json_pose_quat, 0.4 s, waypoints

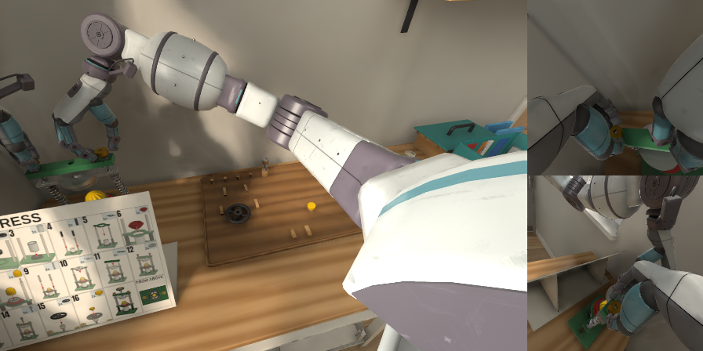R 798 -198 300, 1 0 -100, 23 97 0, 29, tips 21 33 153, 33 83 154, 9 83 154. L 885 -72 300, -1 -1 -100, -100 6 1, 28, tips 21 -33 153, 34 -81 154, 9 -83 154. Base. Head -52 42. Camera 181 -66 639, 46 -59 -66, -79 -62 0
{"right": {"position": [0.798, -0.198, 0.300], "rotation": [0.004, 0.116, 0.993, -0.002], "gripper": 0.029, "thumb": [0.021, 0.033, 0.153], "index": [0.033, 0.083, 0.154], "middle": [0.009, 0.083, 0.154]}, "left": {"position": [0.885, -0.072, 0.300], "rotation": [0.008, 0.685, -0.729, -0.001], "gripper": 0.028, "thumb": [0.021, -0.033, 0.153], "index": [0.034, -0.081, 0.154], "middle": [0.009, -0.083, 0.154]}, "base": [0.000, 0.000, 0.000], "head": [-0.907, 0.726]}

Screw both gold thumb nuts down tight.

{"right": {"position": [0.799, -0.198, 0.299], "rotation": [0.001, 0.024, 1.000, 0.002], "gripper": 0.021, "thumb": [0.021, 0.039, 0.153], "index": [0.034, 0.077, 0.154], "middle": [0.009, 0.082, 0.155]}, "left": {"position": [0.886, -0.073, 0.300], "rotation": [0.000, 0.745, -0.667, 0.001], "gripper": 0.023, "index": [0.034, -0.075, 0.154], "middle": [0.009, -0.077, 0.154]}}
